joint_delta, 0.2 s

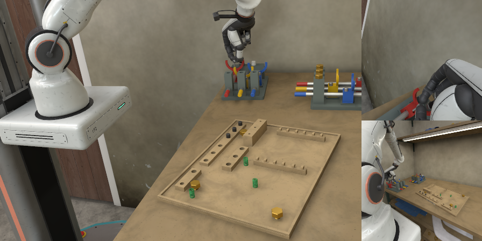R joints -41 43 79 25 70 -125, 452 523 96, 0 1 -100, -54 84 0, 0, tips 24 52 154, 26 78 156, 9 64 89, -14 61 80, -32 60 72. Torso joints 546. Base. Camera 798 -847 541, -36 83 -42, 93 34 -13

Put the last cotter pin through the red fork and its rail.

R503513481496514500500t501507497i501494497m500500500r500500500l501500500 B500500500
